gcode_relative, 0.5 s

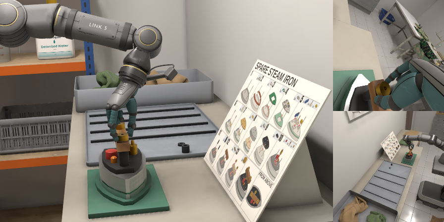R 509 -55 150, 1 1 -100, -78 -63 -1, 18, tips 13 19 105, 13 60 106, 6 38 53. Base. Camera 453 -1154 467, 14 96 -24, 99 -15 -4

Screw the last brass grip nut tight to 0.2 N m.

G91 G1 X-0.7 Y0.1 Z-0.1 A0.1 B0.1 C56.0 S19.5
M100 (thumb) -1.1 0.7 0.0
M100 (index) 0.1 -0.2 0.0
M100 (middle) -0.6 -0.3 6.2
